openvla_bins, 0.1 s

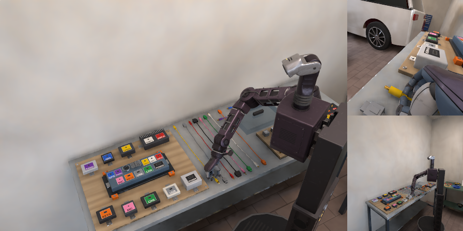R 206 325 1613, 27 94 23, -89 33 -31, 0, tips 15 31 90, 16 45 91, 5 37 57, -8 33 52, -17 33 47. Base. Camera 1311, -6 -75 -65

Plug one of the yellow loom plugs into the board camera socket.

128 128 128 128 128 128 0 128 128 128 128 128 128 128 128 128 128 128 128 128 128 128 128 128 128
